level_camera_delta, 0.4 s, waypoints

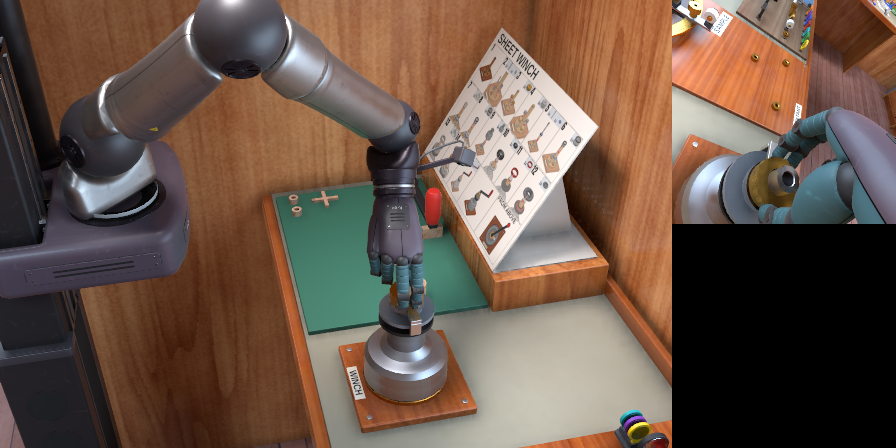R 78 762 918, 1 100 0, 0 0 -100, 41, tips 15 17 124, 24 73 125, 6 73 125, -10 43 56, -22 42 51. Base. Camera 954, -2 57 82, 100 3 0

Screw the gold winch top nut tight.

R499500502500602501486t502529493i498485496m500486495r500500500l501499501 B500500500
